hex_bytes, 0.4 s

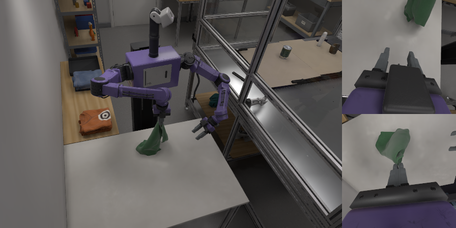R 18 1046 988, 0 100 0, 98 0 19, 2. L 252 1199 1037, -67 70 -23, -32 0 95, 52. Base. Camera 1329, 5 70 71, 100 -7 0

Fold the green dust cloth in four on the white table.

795911924800800800FFF79C7E383C80378A80173B800800800
